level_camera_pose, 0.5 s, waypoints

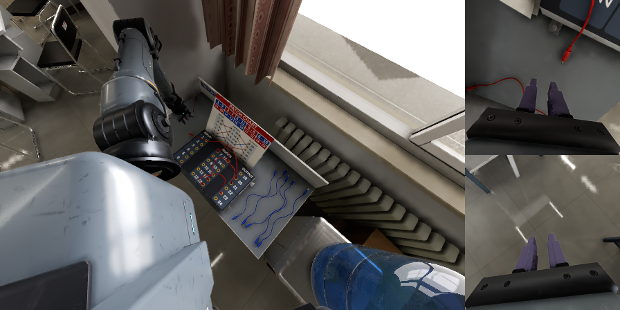R -431 924 -144, -51 86 -9, -29 -7 96, 24. L -309 858 577, 0 99 11, -55 9 -83, 24. Base. Head 74 69. Camera 1745, 0 93 36, 100 0 0
R392731214449586491471493596024 L423715394500599511445509417024 B500500500 E500500

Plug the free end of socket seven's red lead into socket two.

L419716386538593502492505400024
